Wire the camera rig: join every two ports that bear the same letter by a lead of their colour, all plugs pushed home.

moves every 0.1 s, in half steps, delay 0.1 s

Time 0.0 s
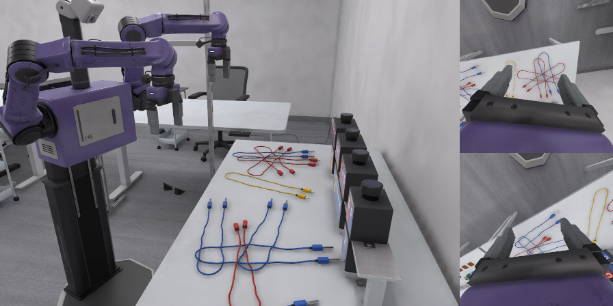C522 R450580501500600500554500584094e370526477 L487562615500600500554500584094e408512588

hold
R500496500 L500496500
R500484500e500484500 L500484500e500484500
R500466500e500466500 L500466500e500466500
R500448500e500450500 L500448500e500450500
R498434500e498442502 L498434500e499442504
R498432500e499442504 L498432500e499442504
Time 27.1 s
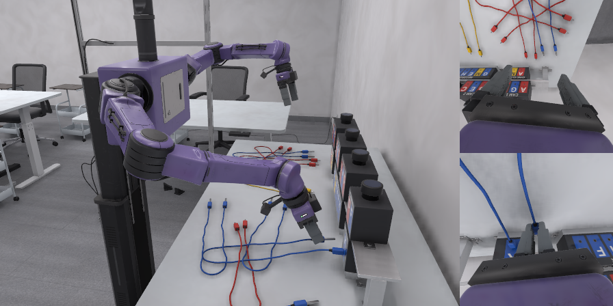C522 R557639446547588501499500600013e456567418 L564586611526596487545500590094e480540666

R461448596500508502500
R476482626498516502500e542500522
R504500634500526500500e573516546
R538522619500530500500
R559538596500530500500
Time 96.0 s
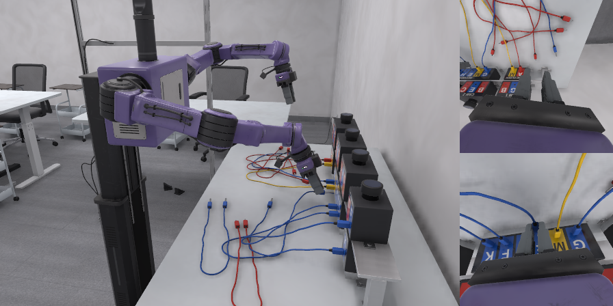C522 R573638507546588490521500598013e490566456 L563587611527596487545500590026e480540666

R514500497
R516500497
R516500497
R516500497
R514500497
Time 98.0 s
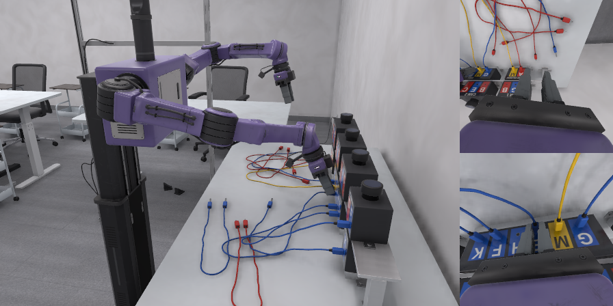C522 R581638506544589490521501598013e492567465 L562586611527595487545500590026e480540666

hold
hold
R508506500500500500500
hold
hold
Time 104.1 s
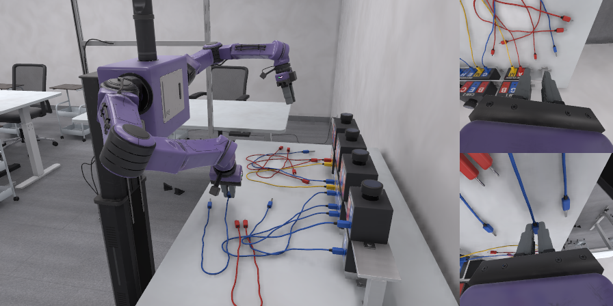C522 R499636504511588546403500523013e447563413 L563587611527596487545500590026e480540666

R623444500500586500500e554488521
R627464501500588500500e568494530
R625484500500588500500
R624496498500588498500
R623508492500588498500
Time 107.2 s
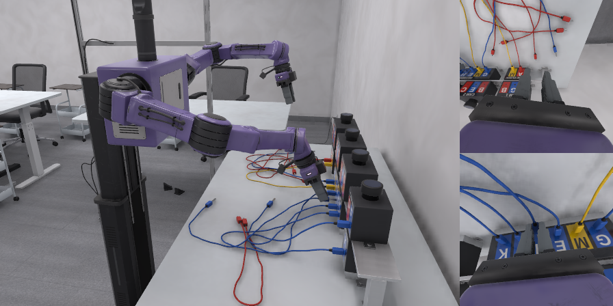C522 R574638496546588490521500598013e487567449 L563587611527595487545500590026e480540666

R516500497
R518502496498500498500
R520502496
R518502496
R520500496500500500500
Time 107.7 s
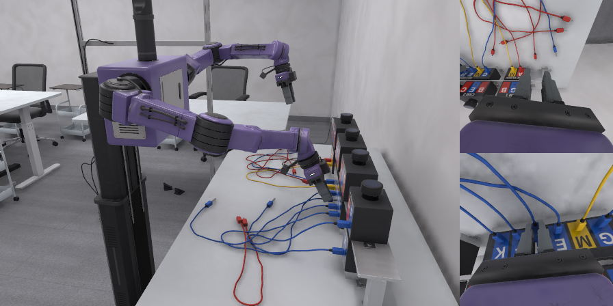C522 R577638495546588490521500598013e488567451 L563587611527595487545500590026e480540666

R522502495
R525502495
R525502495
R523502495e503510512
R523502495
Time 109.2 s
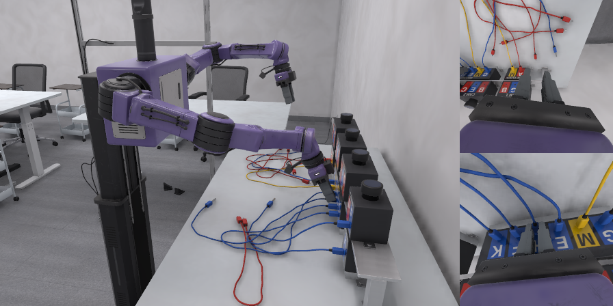C522 R579638495545589490521501598013e489568454 L563586611527595487544500590026e480539666

R504502501501500496500
R498502502
hold
hold
hold
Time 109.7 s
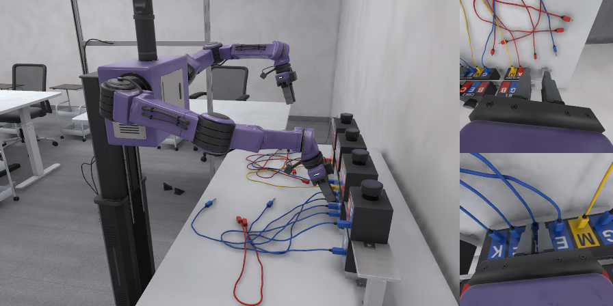C522 R579638495546588490521500598013e489567453 L563587611527596487545500590026e480539666

hold
R497502503500500498513
hold
hold
R500498500
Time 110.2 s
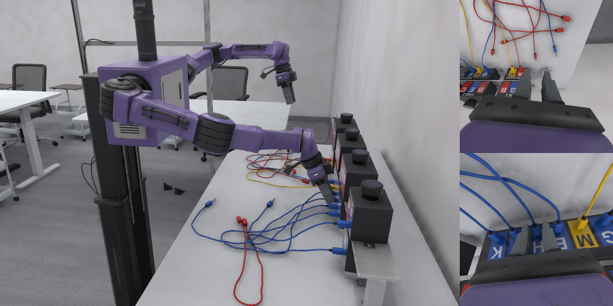C522 R579639495546588490521500598026e489567453 L563587611527596487545500590026e480539666

R492488502
R475468505
R449442511e485470456
R422416517e475458440
R400400519e470452435
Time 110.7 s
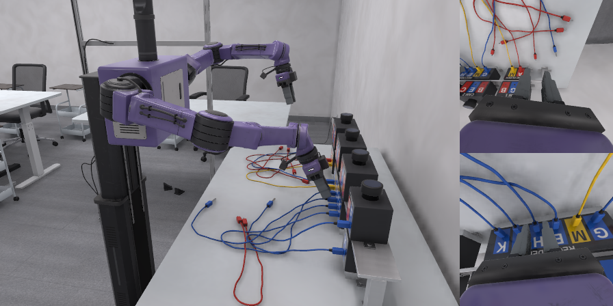C522 R574633496547588490521500598026e487565450 L563587611526596487545500590026e480539666

R386392522e469444439
R381392526e467438444
R379392526e470436453 Le500502500
R387410524500500502500e471446461
R404442521
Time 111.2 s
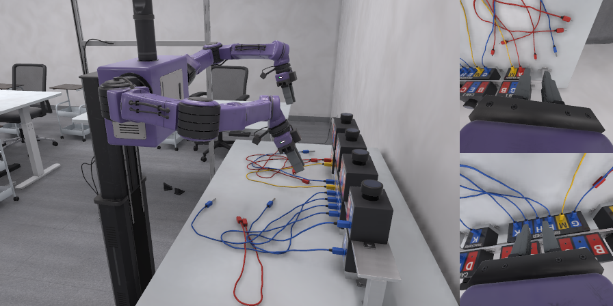C522 R551612501547588490521500598026e481554437 L563587611527596487545500590026e480540666

R431474513
R460494506
hold
hold
hold
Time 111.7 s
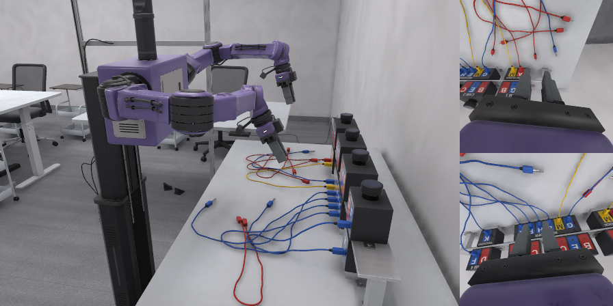C522 R540607503547588490521500598026e478549434 L563587611527596487545500590026e480539666

hold
R500498500
B500500508
B500500523
R500500502 L498500502 B500500541
B500500556
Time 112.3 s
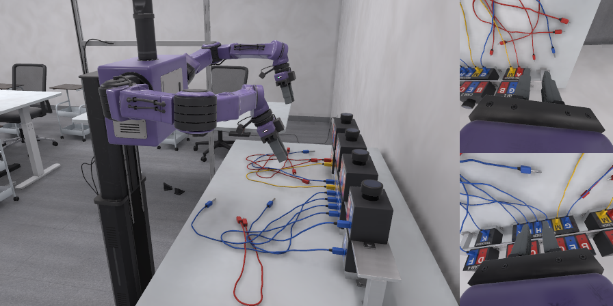C522 R541607506547588492519500598026e481548435 L562587614527596488542500591026e477539668

R499500506 L497500507 B500500565
B500500569
R498500502 L498500502 B500500566
B500500559
B500500546
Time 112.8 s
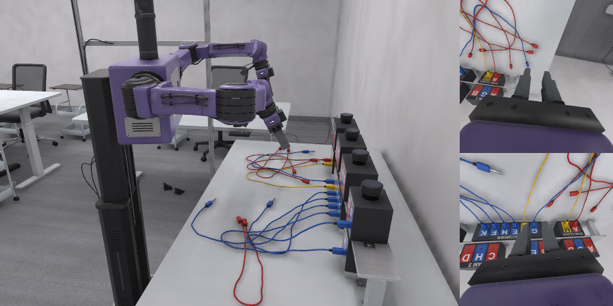C522 R547607536547588502496500600026e504548452 L542587646529596494521500598026e447539678

B500500530
R500500496 L502498496 B500500513
R503500494 L505498495
hold
hold
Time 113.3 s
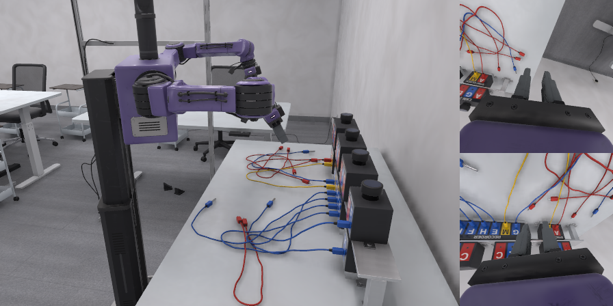C522 R547606548547588507486500599026e513548461 L531587657530595497511500599026e434539680

hold
hold
R516518500500514500500
R535536499500530500500
R553558499500552500500
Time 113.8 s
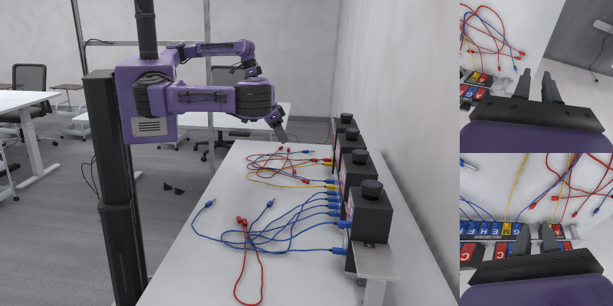C522 R548607548547588506488500599026e513548461 L532587657529596497511500599026e435539680

R561570498500568500500e522522576
R563574499500578500500e520528588
R561576498500584500500e517532597
R561576498500586500500e510538600
R559578498500582498500
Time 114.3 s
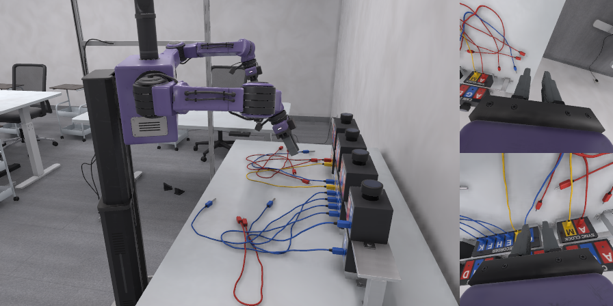C522 R559620548544588485532500595026e517553476 L532587657529596497511500599026e435539680

R551578499500570498500
R538572499500552498500
R524548499500532500500
R510526499
hold
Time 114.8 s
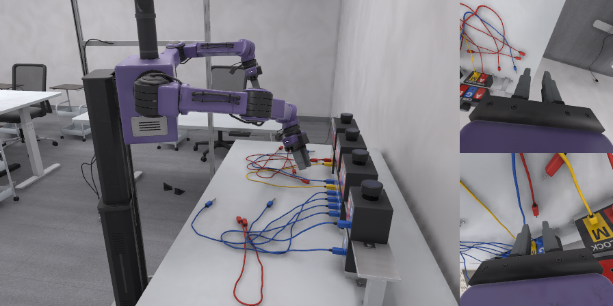C522 R569634547534588467570500572026e517560494 L532587657529596497511500599026e435539680

hold
hold
hold
R500526500
R500550502e493532509
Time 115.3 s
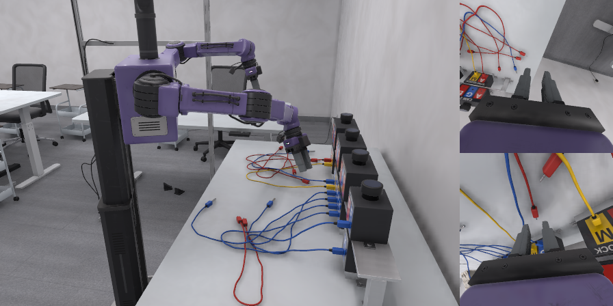C522 R570636547532588466573500569026e517561495 L532587657529596497511500599026e435539680

R500566500
R500562500
R500542500
R498522500500500498474
hold
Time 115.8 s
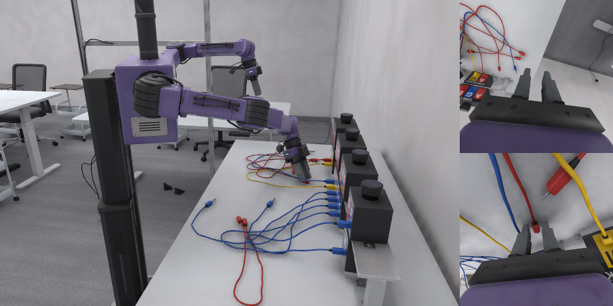C522 R570647548532588466573501569025e515567498 L532587657529596497511500599026e435539680

hold
R500502500
R500498500
R500478500
R500452500500496500500e507476481
R494418499500484500500e512456457
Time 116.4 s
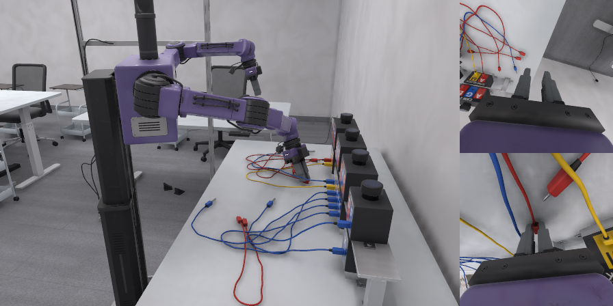C522 R569647548533588466573500569013e515567498 L532587657529596497511500599026e435539680

R486396500500466500500e513444437
R468394496500446500500e512440417
R454402496500432502500e504444402
R442414494500424502500e498454401
R438420493500422502500e490462400
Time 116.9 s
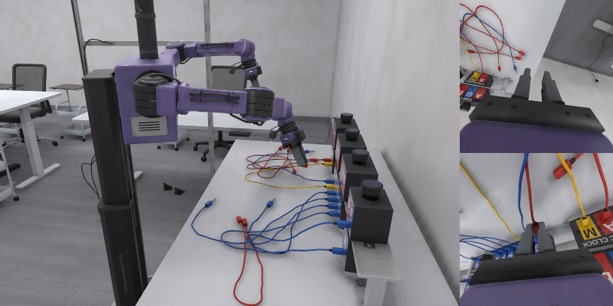C522 R566629547540588475553499585013e517557484 L532587657529596497511500599026e435539680

R434422493498422500500e483468403
R432422495498424500500e479474408
R434428495498432500500
R440438494500444500500
R458458496500464500500
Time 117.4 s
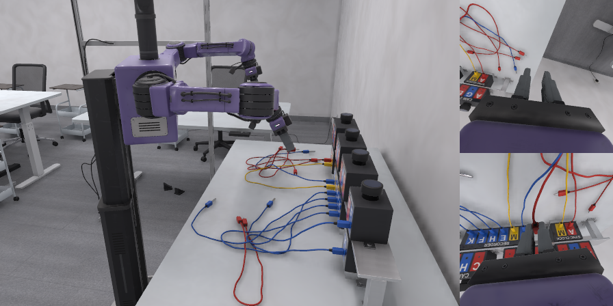C522 R553613546547588499503500600013e514550465 L532587657529596497511500599026e435539680

R478476499
R492492499500492502500
hold
hold
R500500500
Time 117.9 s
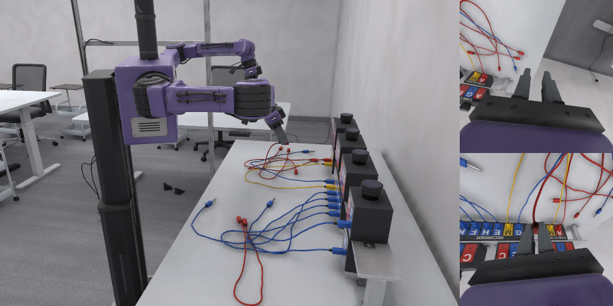C522 R547607546547588506487500599013e512548459 L532587657529596497511500599026e435539680

hold
B500500496
B500500484
B500500466
R500500496 L502500496 B500500449
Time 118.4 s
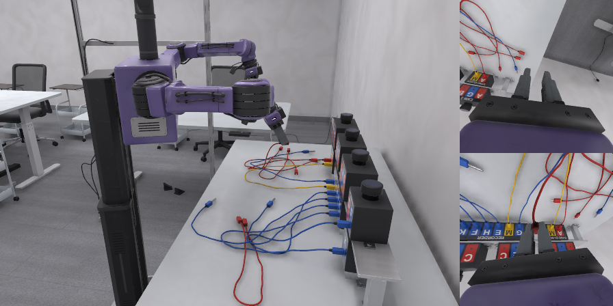C522 R547607544547588506488500599013e511548458 L533587655529595496513500599026e437539680

R501500492 L503498492 B500500437
L502498492 B500500432
B500500432
B500500438
B500500449
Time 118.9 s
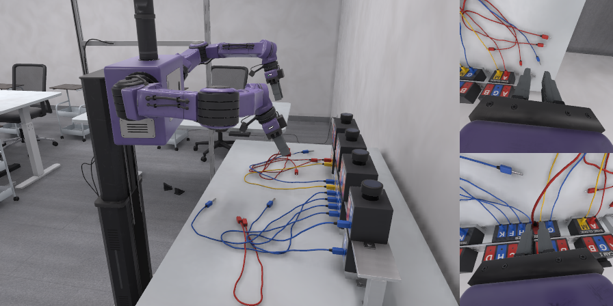C522 R544608515547588496510500600013e489548440 L555587627528596490534500594026e466539672

B500500464
L499500504 B500500482
R501500504
hold
L499500504
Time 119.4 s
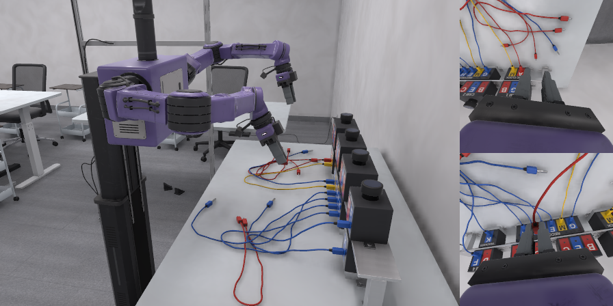C522 R540608501546588491521500598013e477548432 L563587611526596487545500590026e480539666

hold
hold
hold
hold
R522498489
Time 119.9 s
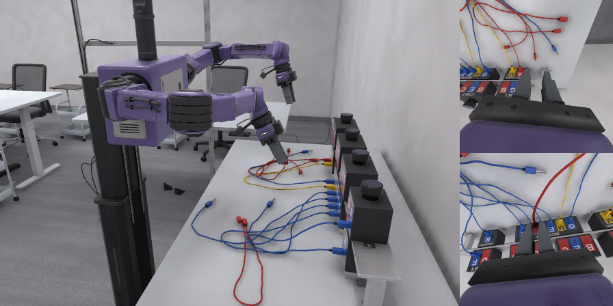C522 R540608502546588490521500598013e477548433 L563587611527596487544500590026e480539667

R550498473
R584498454e502512502
R608502440e508520507
R622510437e516526517
R623522441500502498500e519526524
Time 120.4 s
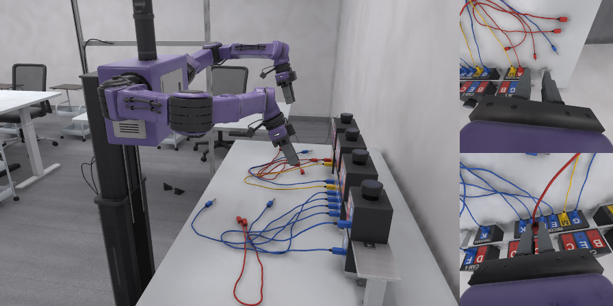C522 R551607496545589490521500598013e478549433 L563587612527595487544500590026e480539667

R603530456e525528531
R580530473
R548524486
hold
hold
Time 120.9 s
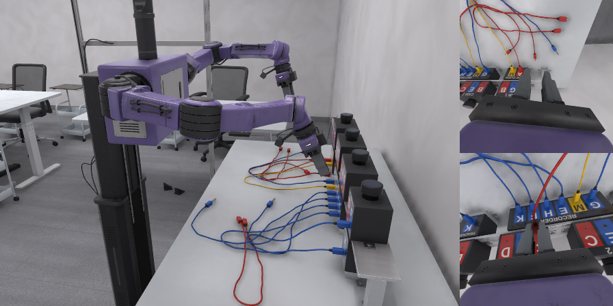C522 R571612488546588490522500598013e482554439 L563587612527596487544500590026e480539667

hold
hold
hold
hold
hold
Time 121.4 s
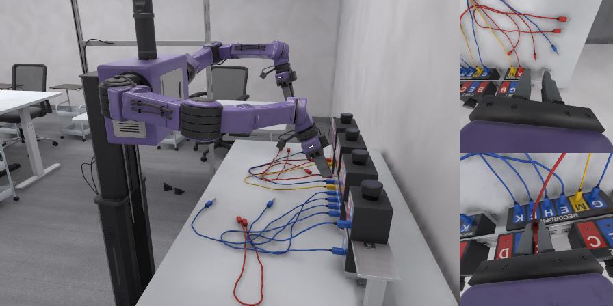C522 R572613487546588490522500598013e482555439 L563587612527596487544500590026e480539667

hold
hold
hold
hold
hold
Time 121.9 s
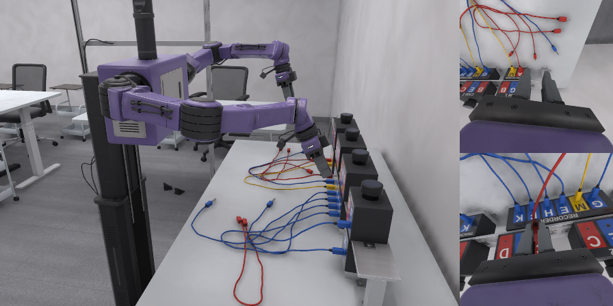C522 R571613487546588490522500598013e482555439 L563587612527596487544500590026e480539667

hold
R502500500
R506500501
R510500500500498500500
R512500499
R514498497
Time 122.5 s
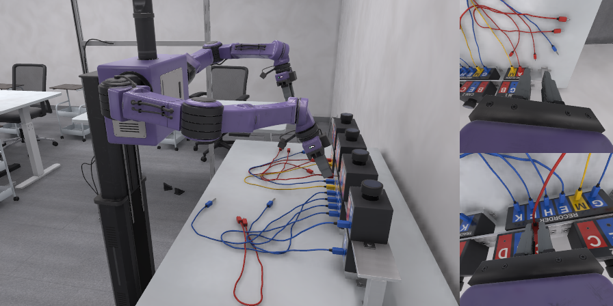C522 R573613487546588490521500598013e483555440 L563587612527596487544500590026e480539667

R514498497
R514498497
R514500497
R516500497
R517500494
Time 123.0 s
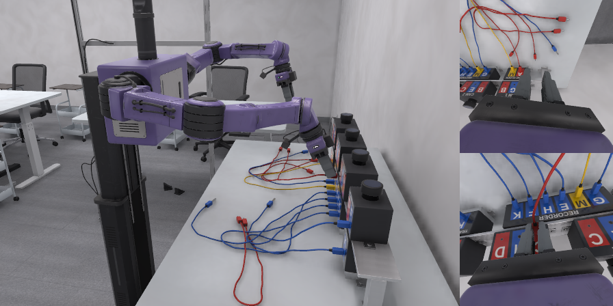C522 R575613487546588490521500598013e484555441 L563587612527596487544500590026e480539667

R517500494
R517500494
R521500493
R525500493
R527500492
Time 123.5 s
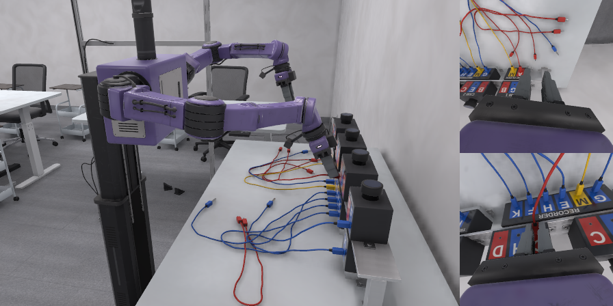C522 R577613486545589491521500598013e485555443 L563586612527595487544500590026e480539667

R527500492
R531500491
R535500491
R510508498500500502500
R510508498500500500500
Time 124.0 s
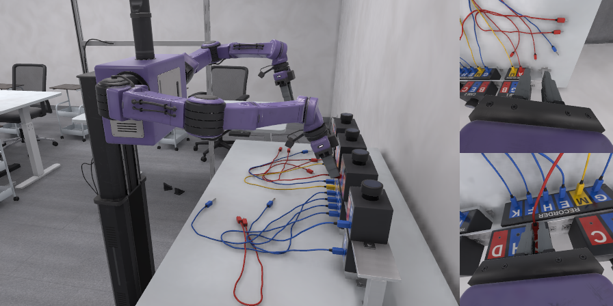C522 R577613486544589491521500598013e486555445 L561586612527595487544500590026e480539667

hold
hold
hold
hold
R504508501
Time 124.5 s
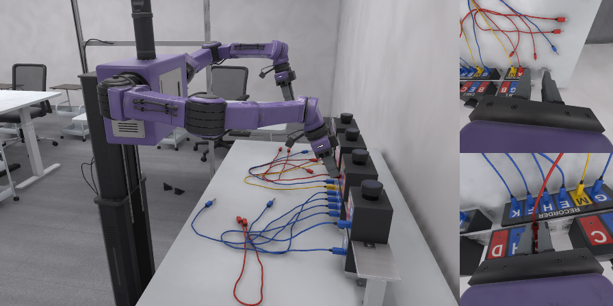C522 R577613486544589491521500598013e486554444 L562586612527595487544500590026e480539667

R498508502
hold
hold
R498508500
hold
L502500500
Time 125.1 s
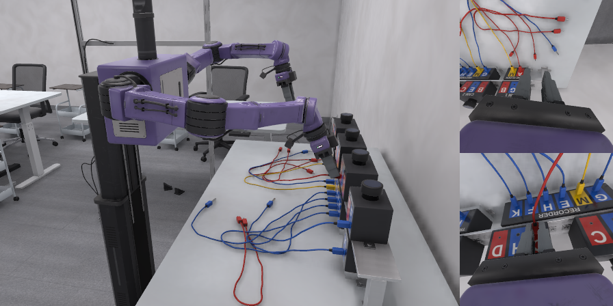C522 R577613486545589490521500598013e485554443 L563587612527596487544500590026e480539667

hold
R500500500500500500500
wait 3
R500500500500500500513
hold
hold
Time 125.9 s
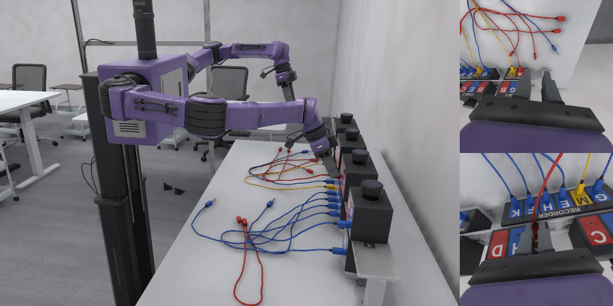C522 R577613486545589490521500598014e485554443 L563587612527596487544500590026e480539666

hold
R492494502500500502500 L498508502500494500500
R475476505501500504500 L496526511500482498500
R453454498501498504500 L494548520499462496500
R431438472501496506500e454472438 L494568528499442494500
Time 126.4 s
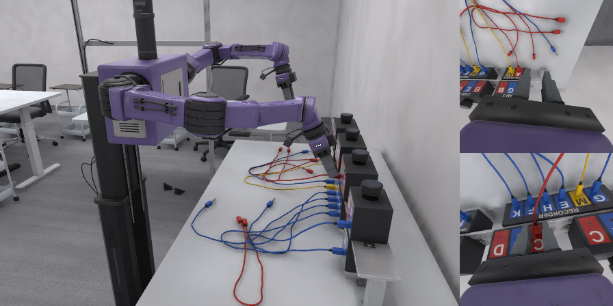C522 R575611487544589491521500598026e485553442 L563589612528595488539500592026e479539667

R414434441501492506500 L493578534498426492500
R407438407502488508500 L493580534498418490500
R405446387502486510500 L493576534500414490500
R405450379502486512500e389490411 L491574533502414489500
R406452377502484512500 L491574535502412489500e520494490
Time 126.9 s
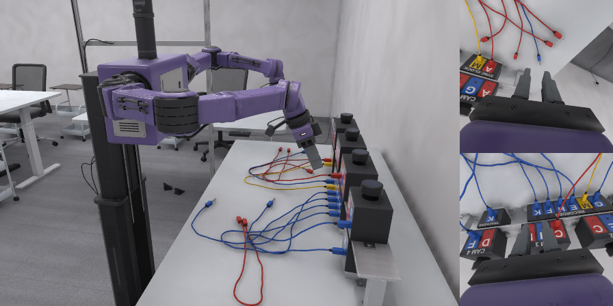C522 R558599472541591494514500599026e471547427 L562604619535594505488500599026e477544669

R406454377501484514500 L491574537504412489500e531484483
R406454375501484514500 L489574537504412491500e544478474
R406452375501484512500 L489574535506412491500e558470463
R406454375501484512500 L487578535505412493500e563472458
R406454377500486510500 L485582534503414497500e566480453
